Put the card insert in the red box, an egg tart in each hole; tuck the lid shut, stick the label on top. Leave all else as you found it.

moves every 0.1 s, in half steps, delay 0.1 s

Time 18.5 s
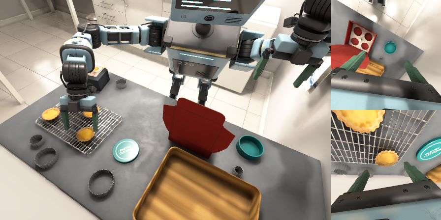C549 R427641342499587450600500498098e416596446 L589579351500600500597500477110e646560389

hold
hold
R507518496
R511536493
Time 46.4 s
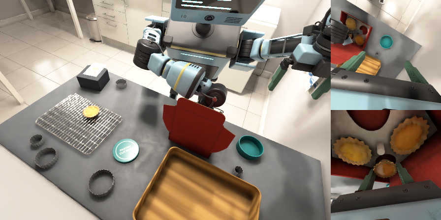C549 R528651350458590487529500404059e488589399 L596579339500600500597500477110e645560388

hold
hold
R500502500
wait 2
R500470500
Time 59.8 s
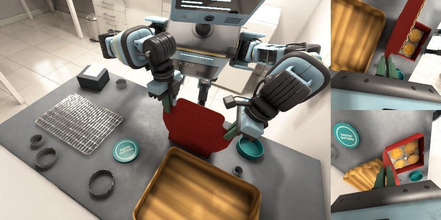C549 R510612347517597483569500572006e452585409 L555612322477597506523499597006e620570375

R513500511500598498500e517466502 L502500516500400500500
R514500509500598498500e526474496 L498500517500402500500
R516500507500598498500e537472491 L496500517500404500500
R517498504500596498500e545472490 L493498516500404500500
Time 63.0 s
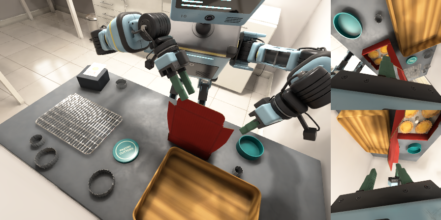C549 R523587339550566443544537582055e444586415 L567609324467594511417477450000e635576375

L519526492528452498500
L519526492530452497500
L500528502526460496500
L480530513518472498500
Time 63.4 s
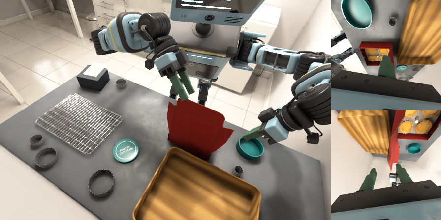C549 R523587339550566443544537582055e444586415 L571614322463591518441492419000e636579374

L478520513510486498500
L489508507e496496501
hold
hold
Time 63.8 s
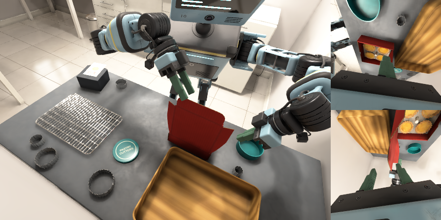C549 R523587339550566443544537582055e444586415 L568619324462590521453501412000e635580374

hold
hold
R503522497497500503500
R508544492493502504500
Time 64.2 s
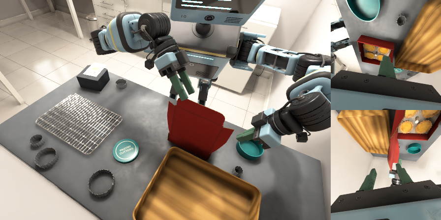C549 R523587339550566443544537581055e444586415 L568619324462590521452501412000e635580374

R508554490
R507550494493502504460
R510532508470502519460e482504510
R515512521443500536461
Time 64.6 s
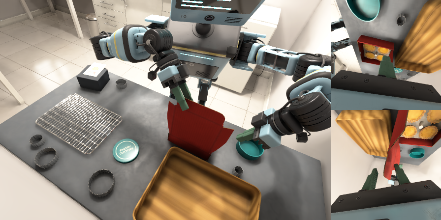C549 R525598338546563438544545578040e443591414 L568619324462590521452501412000e635580374

R517502529429500541500
R517506529429500541500e490500509 L500500500e500498500
R514506524431500539500e496510501 Le500498500
R514506524431500539500e501526494
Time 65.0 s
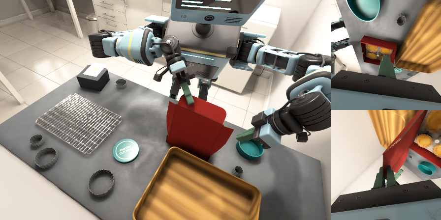C549 R528600344532536412524587544007e439591417 L568619324462590521452501412000e635580374

R513510522431500541500
R513510520431500541500
R509508514456500523537
R500500502508500492500
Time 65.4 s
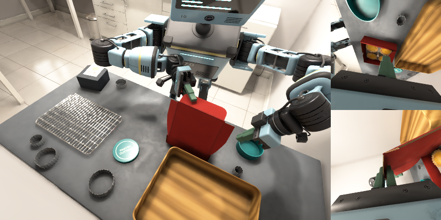C549 R531602349528499404498600498007e440598415 L568619324462590521452501412000e635580374

R489492498547500473500e491464512
R472492521549500472500e470458532
R453494544540500476500
R433496555538500477500
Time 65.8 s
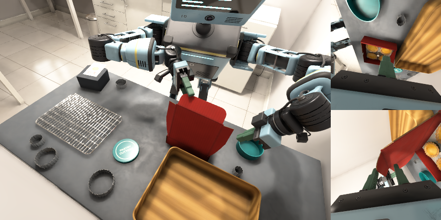C549 R527601352529520406514596524044e438595418 L568619324462590521452501412000e635580374

R427494556540498476500
R432492553538498479500
R446494543531500483500
R471496525518500490500e478490540
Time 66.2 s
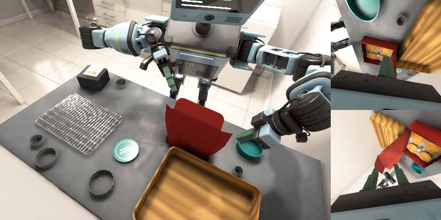C549 R512600363534540415528582549044e424592434 L568619324462590521452501412000e635580374

R490500509e492490518
Re499496504
hold
hold
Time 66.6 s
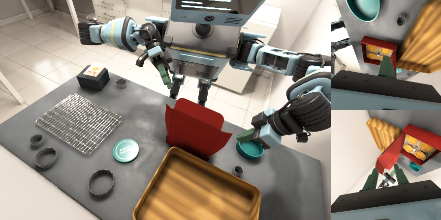C549 R510600365535543417530579554044e421590439 L568619324462590521452501412000e635580374

hold
R526526490518506496489
R553556481537510491500
R572576475549514491500
R577584476554518492500
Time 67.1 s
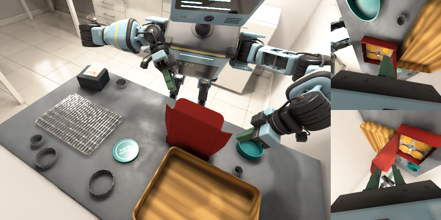C549 R515605363533553422534570562033e426590432 L568619324462590521452501412000e635580374

R577588478554522492500e587496414
R573584477552524492500
R557574472552526494500
R539568466553526498500
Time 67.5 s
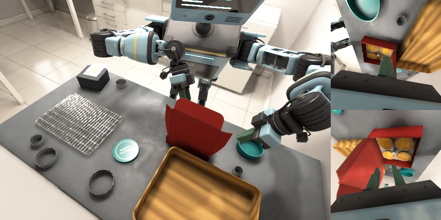C549 R531623358527578443549540578033e444589413 L568619324462590521452500412000e635579374

R530556462553522500500
R527552465552520502500
R520554473540516503500
R512556483528510504500
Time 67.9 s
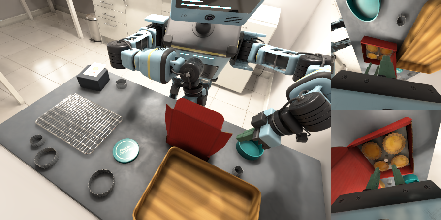C549 R539636351519595475562508578033e463594403 L568619324462590521452501412000e635580374

R504538491
R501516496502502501500
hold
hold
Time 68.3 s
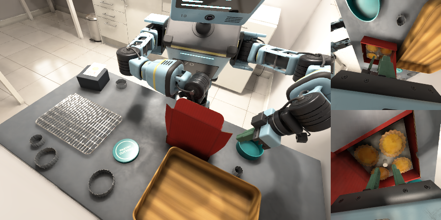C549 R541644349516598486566500575033e470598400 L568619324462590521452501412000e635580374

hold
R499524496
R501546496500500500479e500518498
R501538498
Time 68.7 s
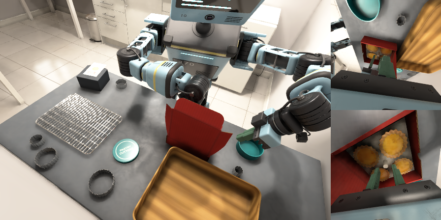C549 R541648348515598486566500575032e470599400 L568619324462590521452501412000e635580374

hold
hold
hold
hold
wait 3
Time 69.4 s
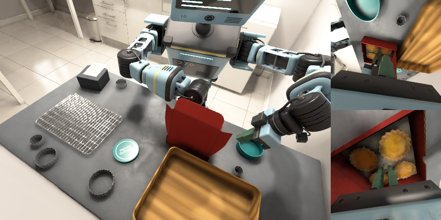C549 R541651348515598486566500575013e470600400 L568619324462590521452501412000e635580374

R500500498
hold
R500500500500500500509
hold
hold
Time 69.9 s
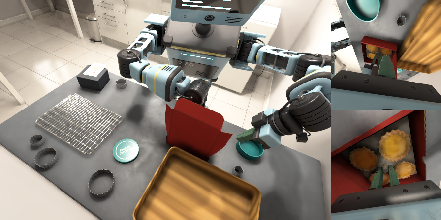C549 R541651348515598486566500575022e470600400 L568619324462590521452501412000e635580374

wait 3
R500500500500500500490
hold
hold
R500500500500500500497
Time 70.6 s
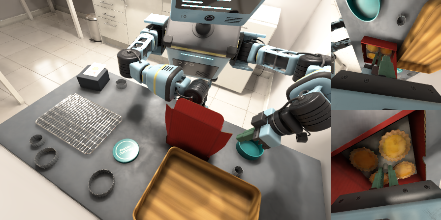C549 R541651348515598486566500575013e470600400 L568619324462590521452501412000e635580374

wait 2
R502500500500500500496
R501500498500500500508
hold
R500500500
R500500500500500500510
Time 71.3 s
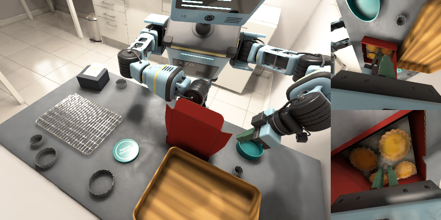C549 R541651348515598486566500575013e470600400 L568619324462590521452501412000e635580374

R500500500500500500509
hold
hold
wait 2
R500500500500500500490
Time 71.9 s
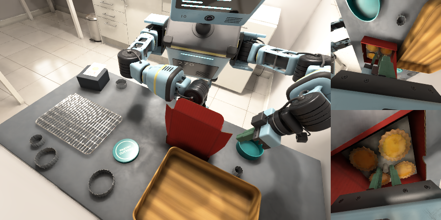C549 R541651348515598486566500575022e470600400 L568619324462590521452501412000e635580374

hold
R500500500500500500497
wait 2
R500500500500500500496
R498500500500500500508
hold
R500500500
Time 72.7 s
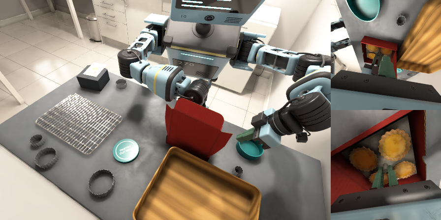C549 R541651348515598486566500575013e470600400 L568619324462590521452501412000e635580374

hold
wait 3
R500500500500500500510
R500500500500500500509
hold
